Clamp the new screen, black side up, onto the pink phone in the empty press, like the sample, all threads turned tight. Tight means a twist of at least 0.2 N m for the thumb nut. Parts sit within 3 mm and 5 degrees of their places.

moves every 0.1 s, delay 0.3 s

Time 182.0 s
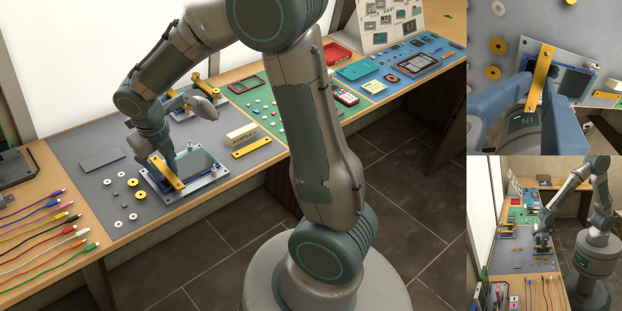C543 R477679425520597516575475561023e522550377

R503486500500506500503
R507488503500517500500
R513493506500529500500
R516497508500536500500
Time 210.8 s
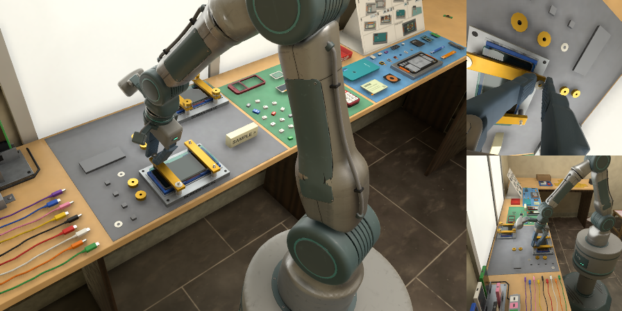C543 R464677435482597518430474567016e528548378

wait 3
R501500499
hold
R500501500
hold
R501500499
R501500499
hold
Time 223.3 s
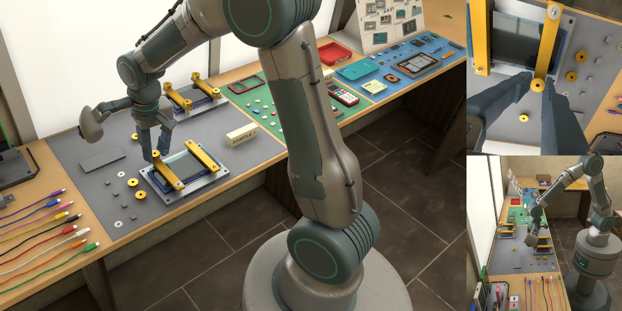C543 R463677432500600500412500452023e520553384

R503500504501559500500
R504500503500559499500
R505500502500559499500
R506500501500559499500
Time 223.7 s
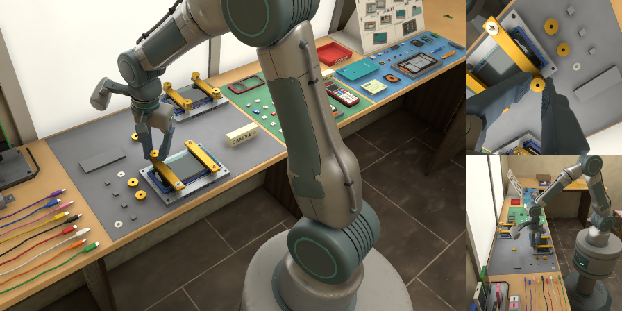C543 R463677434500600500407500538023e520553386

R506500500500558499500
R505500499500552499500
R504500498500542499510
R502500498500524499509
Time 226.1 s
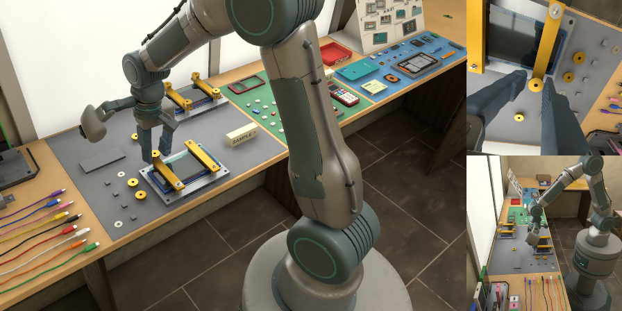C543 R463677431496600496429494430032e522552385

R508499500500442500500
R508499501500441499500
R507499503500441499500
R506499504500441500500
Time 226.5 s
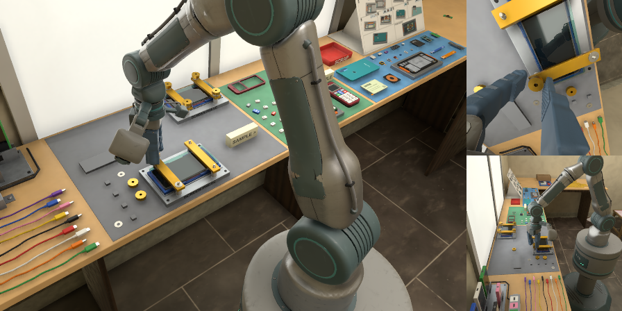C543 R466677429501600494509494401032e522553385

R506499505500442500500
R504499506500442500500
R502499506501442500500
R500499505501449500500
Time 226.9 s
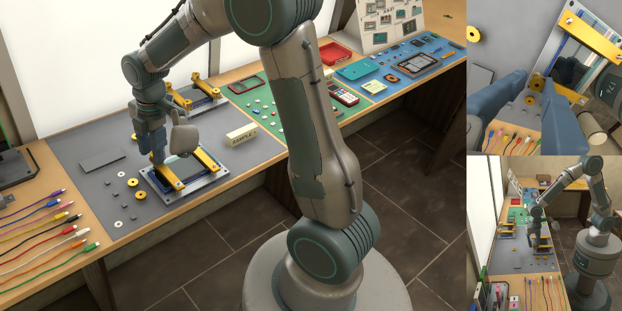C543 R468677431505600496576493436032e521553385

R498498504501458500483
R498498502500476500500
R499498500500492500500
hold
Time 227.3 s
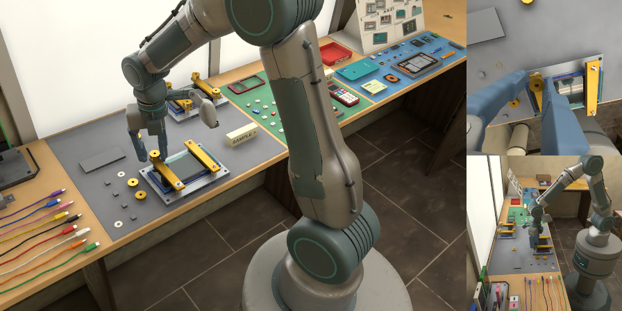C543 R469677434507600501597493524032e521553385

hold
hold
R501499498501518500500
R501499496501536500500
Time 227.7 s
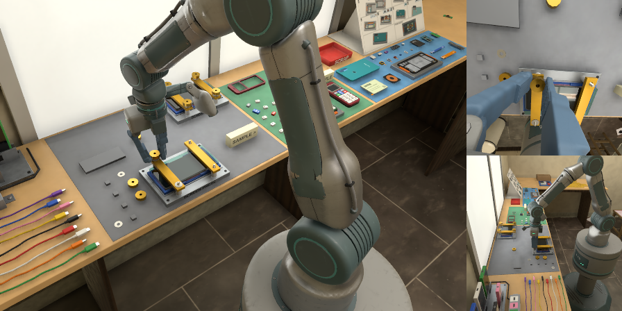C543 R469677434506600502589493545023e521553384

R500499494500548500500
R499499493500555500500
R498499493500558500500
R497499494500559500500
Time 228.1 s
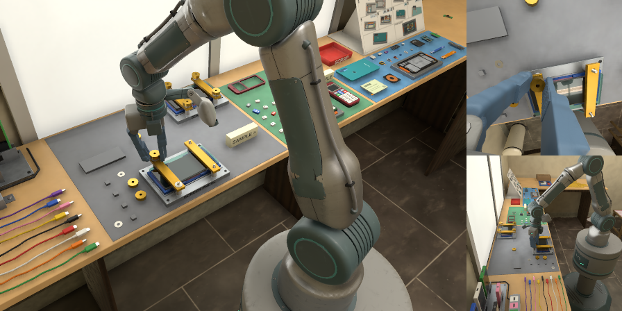C543 R469677433507600501599493511023e521553384

R496499495500559500500
R495499496500558501500
R494499497500558501500
R494499498500559501500
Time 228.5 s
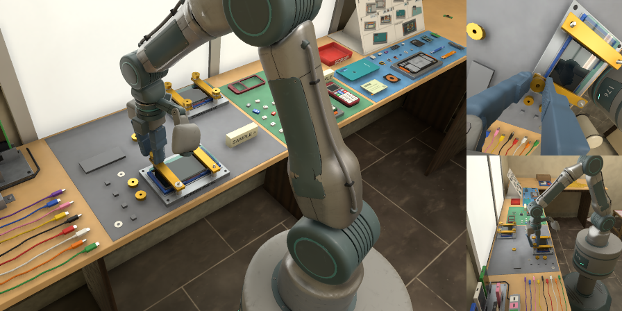C543 R468677431506600496572493431023e521553385

R494499499500559501500
R494499501500559501500
R495499502500559501500
R496499503500558500500
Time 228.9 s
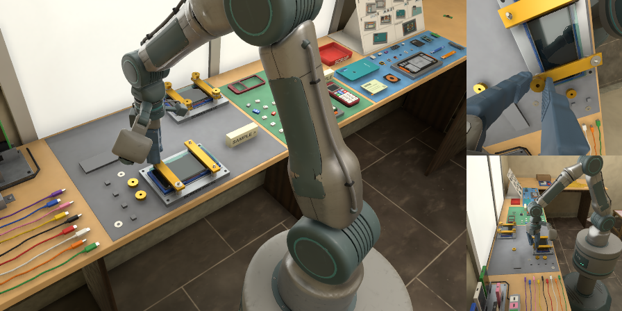C543 R465677430500600494492494400023e521553385

R497498504500558500500
R498498505500559501500
R499498505501559501500
R500498505501559500500
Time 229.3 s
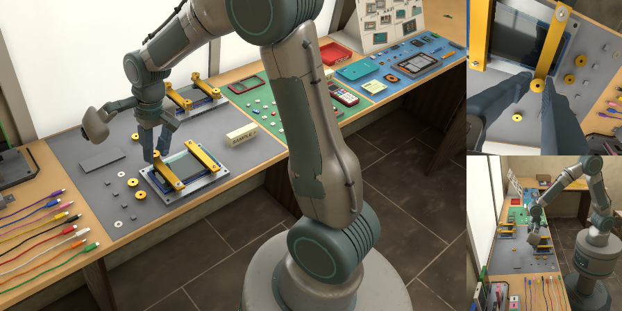C543 R463677431496600496425494434023e521553385

R502499505501559500500
R503499504501559500500
R504499503500559500500
R505499503501559500500
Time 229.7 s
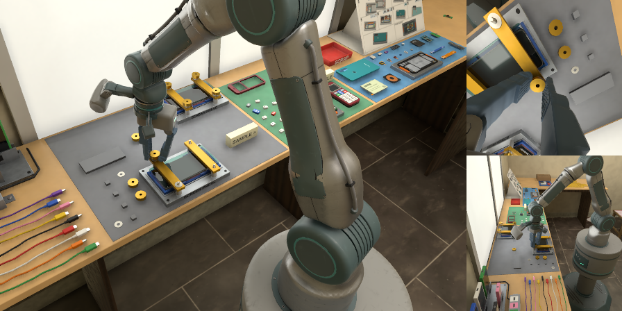C543 R463678434495600501404495528023e522552385

R506499501501559499500
R506499500500557499500
R505499499500551500500
R504499499501542500510
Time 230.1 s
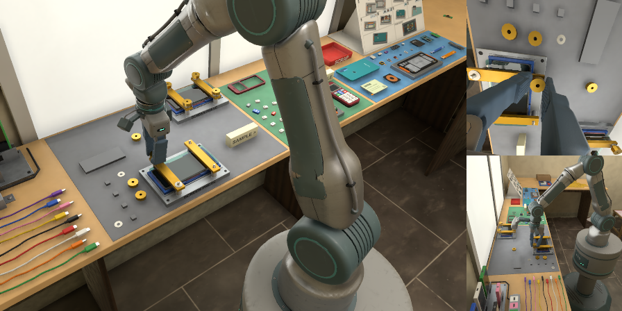C543 R465678436498600505461494592023e522552384

R502499499501525499508
hold
hold
R501498499500496500500
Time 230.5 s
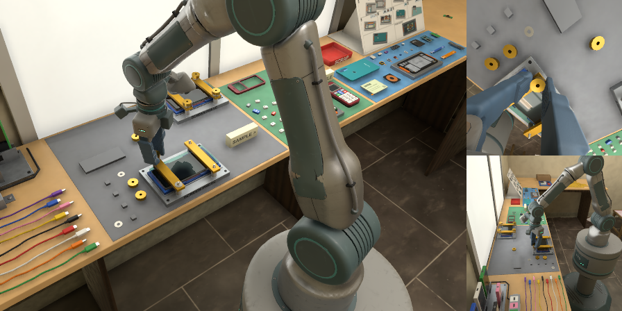C543 R467678436502600506524494597023e522552384

R499498500500482501500
R497498501500466501500
R495499501500453500500
R494499500500445500500
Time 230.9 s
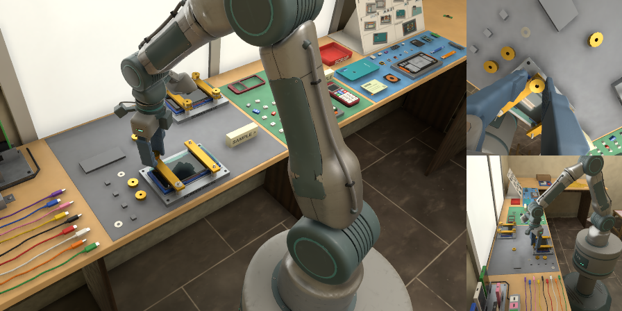C543 R467678436503600506530493595031e521553384

R493499497500442500500
R494498496500441501500
R494498494500441501500
R496499493500441501500
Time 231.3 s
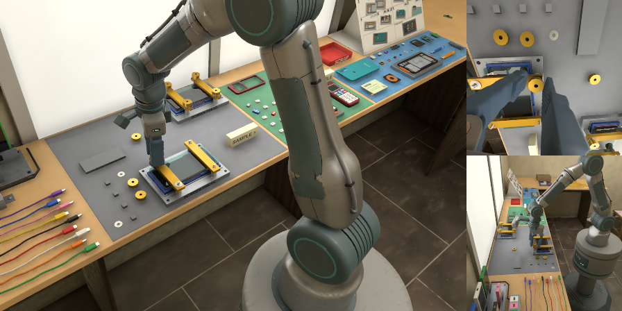C543 R464678437498600505456494590031e521553385

R498499492500441500500
R499499492500441500500
R501499492500441501500
R503499491499441500500
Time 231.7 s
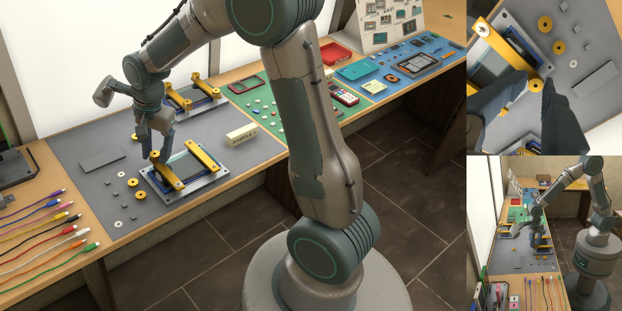C543 R462678434495600501403494522031e522552385

R505498492499442500500
R505499494500442500500
R507499495500441500500
R507499496500441500500
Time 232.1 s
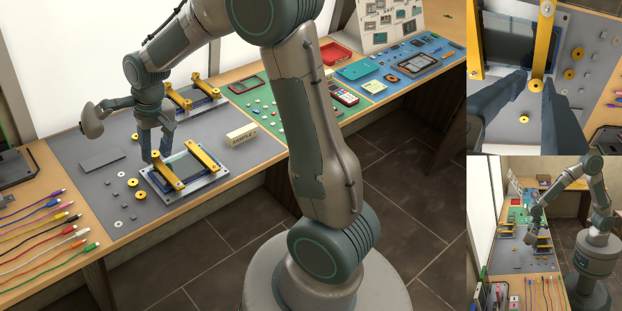C543 R463678431496600496421494438031e521553385

R508499498499441500500
R508499499499441500500
R508499501500441500500
R508499502501442500500
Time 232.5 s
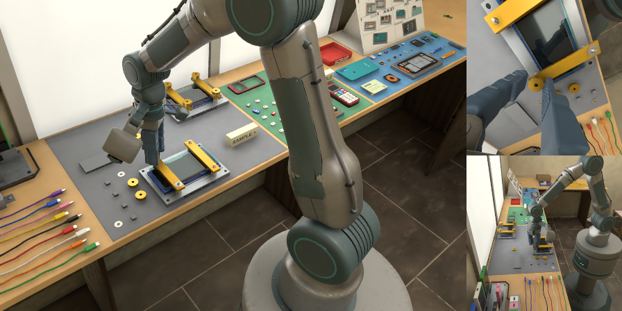C543 R465678429499600494487494401031e521553385

R507498504500442499500
R505498506500441499500
R503499507500441500500
R502499506501443500500
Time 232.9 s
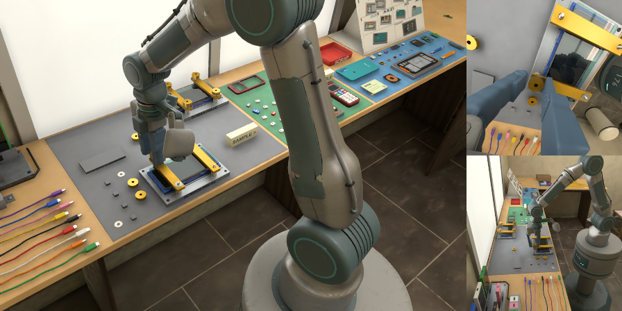C543 R469678430505600496576494435031e522553385

R500499505501449500500
R498499504500458500484
R498499502500476500500
R499499500501492500500
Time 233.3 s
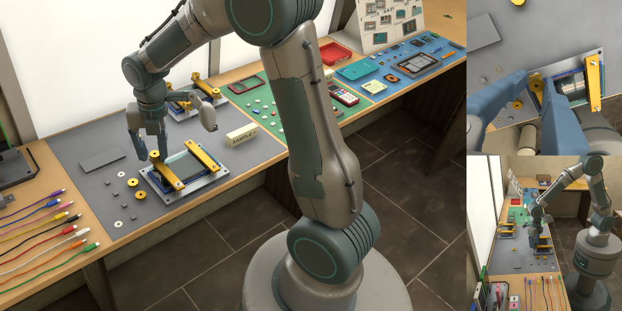C543 R470677433507600501598493516031e521553385

hold
hold
hold
hold
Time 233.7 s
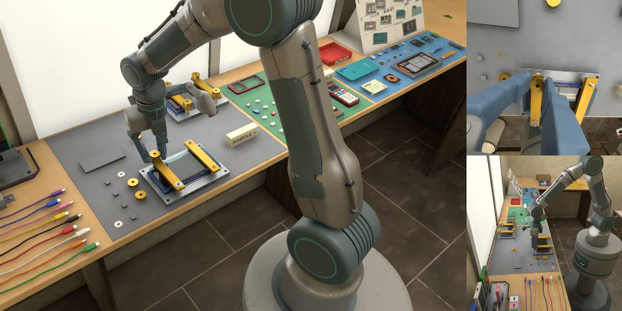C543 R469678434506600503589493545023e521553385

hold
R501499497500517500500
R501499495500536500500
R501499494500548500500
R500499493500555500500
R498499493500558500500
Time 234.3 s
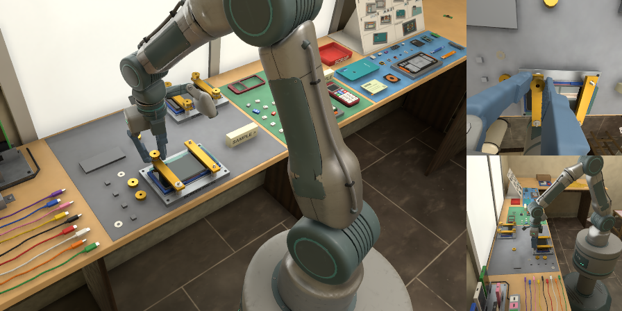C543 R469678434507600502593493536023e521553384

R497499493500559500500
R496499494500559500500
R495499495500558500500
R494499496500558501500
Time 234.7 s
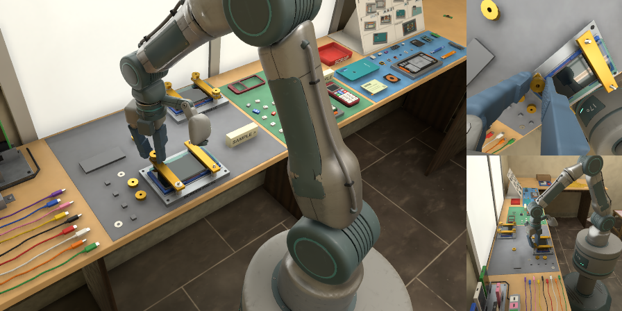C543 R469678432507600498595493469023e521553385

R494499498500559501500
R494499499500559501500
R494499500500558500500
R494498502500559500500
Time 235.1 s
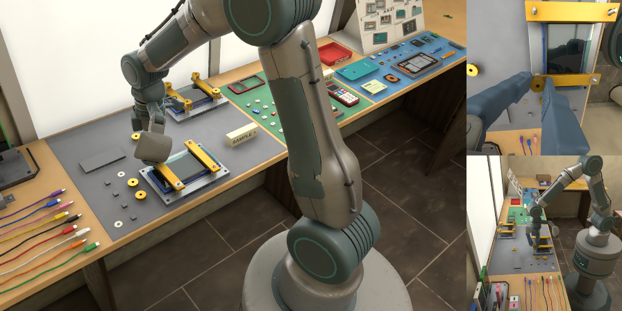C543 R467678430503600494536493407023e521553385

R495498503500559501500
R496498504501559501500
R497498505501559501500
R499498505501558500500
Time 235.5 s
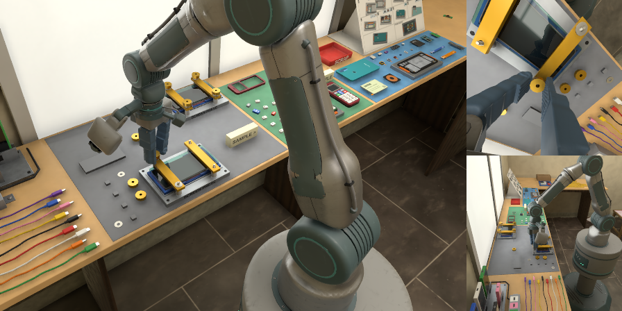C543 R464678431498600495441494419023e521553385

R500498505501558500500
R501498505501559500500
R503498505501559500500
R504498504501559500500
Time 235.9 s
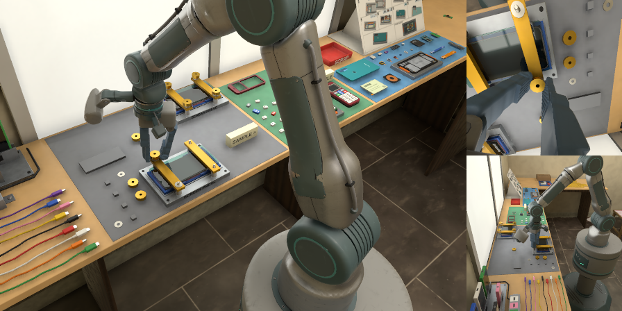C543 R463678433495600498401495484023e522553385

R505498503501559500500
R506498502501559500500
R506498501501557500490
R506498499501551499500
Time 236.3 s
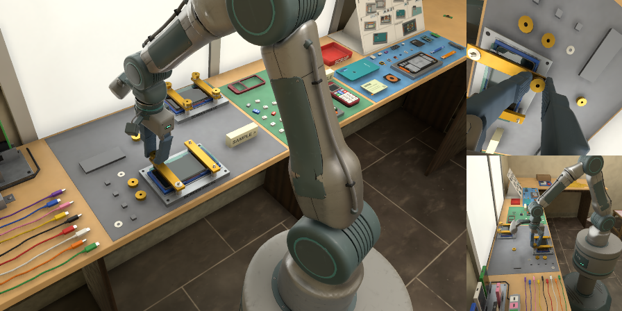C543 R464678435496600503425495566023e522552384

R505498499500542499510
R503498499500525500509
hold
hold
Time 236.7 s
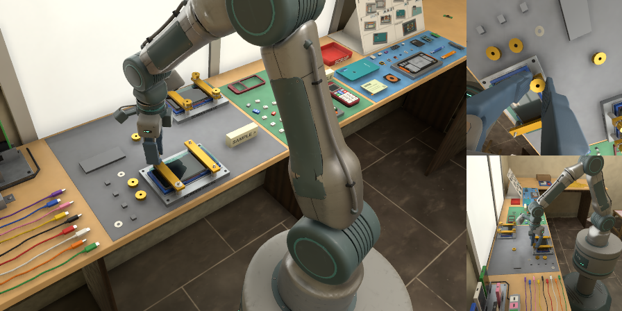C543 R466678436500600506501494600023e522552384

R500499499500497499500
R498499501500482499500
R496499502500465500500
R495499501500453501500
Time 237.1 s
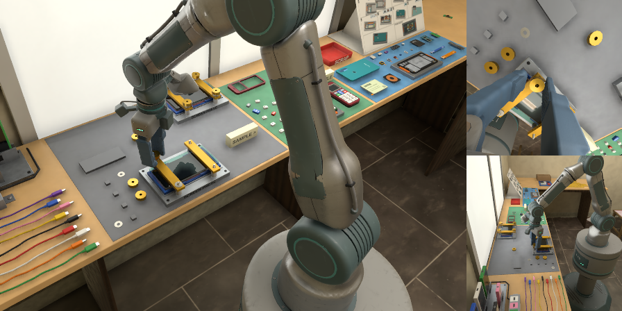C543 R467678436502600505532494595032e522552384

R494499499500445501500
R493499497501442501500
R493498496501441501500
R495498494500441500500
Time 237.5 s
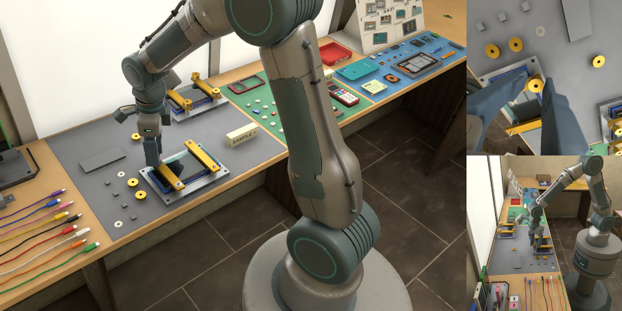C543 R466678437501600506497494600032e521553385

R496499493500441500500
R497499492500441501500
R499499491499441501500
R502498491499442500500
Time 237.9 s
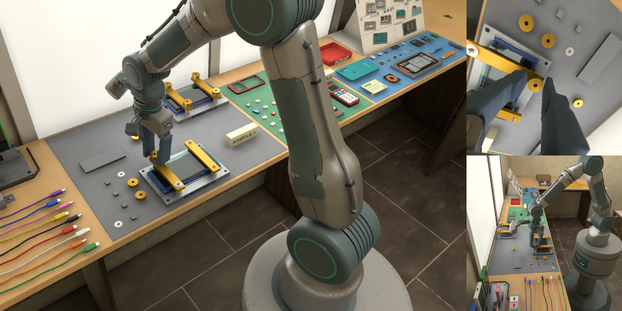C543 R463678435496600503415495553032e521553385

R503499492500442500500
R504499493500441500500
R505499493500441500500
R507499494499441500500
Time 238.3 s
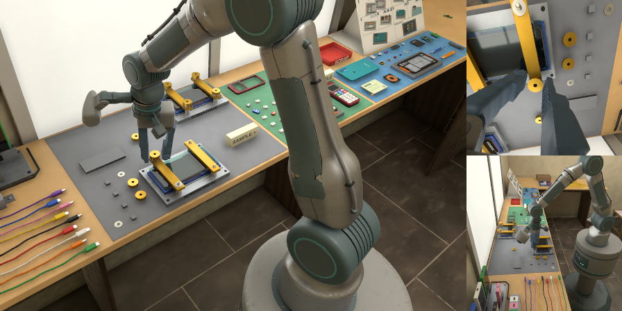C543 R462678432495600498405494468032e521553385

R508499496499441500500
R508499498500441500500
R508499500500441500500
R508498501500442500500
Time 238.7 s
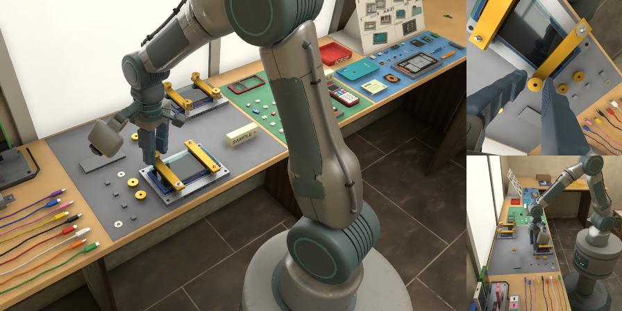C543 R464678430498600495455494411032e521553385

R508499503500442500500
R507499504500441500500
R506499505500441499500
R504499506501442499500
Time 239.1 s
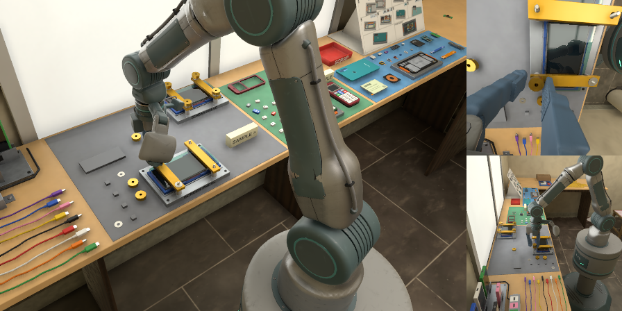C543 R467678430503600494541494409032e521553385

R502499507501443500500
R500498506500449500500
R498498504500458500483
R498499502501475500500
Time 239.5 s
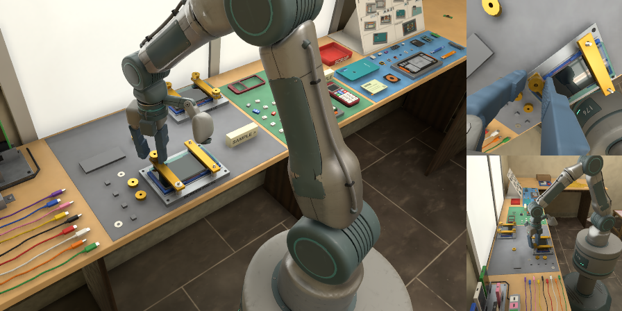C543 R470678432507600499599493485032e521553385

hold
hold
hold
hold
